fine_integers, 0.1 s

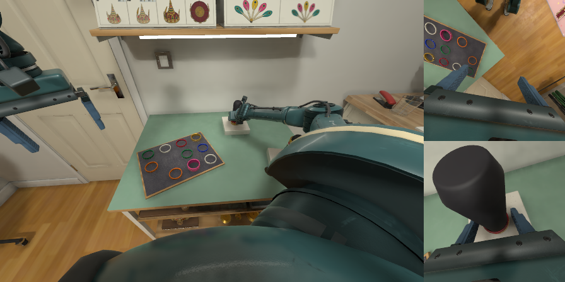R 569 -610 868, 61 -43 -67, -59 -81 -1, 70. L 478 49 1150, 0 0 -100, 0 100 0, 110. Base. Head -38 43. Camera 94 -51 1352, 57 -45 -68, -62 -79 0
56945,-61041,86780,25334,-8251,11369,6953,47837,4912,115048,-14,31413,1,11000,0,0,0,-6677,7506

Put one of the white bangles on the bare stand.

56177,-60560,87280,25318,-8259,11368,7453,47836,4908,115047,-13,31413,2,11000,5,0,0,-6668,7502
